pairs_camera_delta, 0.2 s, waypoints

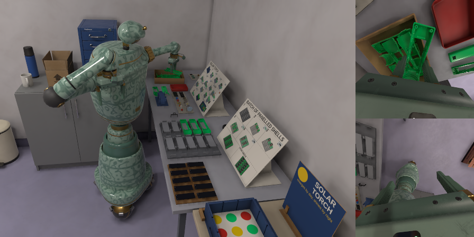R -320 -93 1261, -4 86 51, -76 30 -57, 110. L -40 -413 2235, -8 82 57, -48 47 -74, 41. Base. Camera 895, 6 -86 -51

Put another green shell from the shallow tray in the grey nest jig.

R: position x=+0 y=+0 z=+0 rotation rx=+0.0 ry=+0.0 rz=+0.0 | L: position x=+23 y=+34 z=-54 rotation rx=-2.4 ry=+16.8 rz=+11.0 grip=-7 | base forward=+0 left=+0 turn_left=+0.0
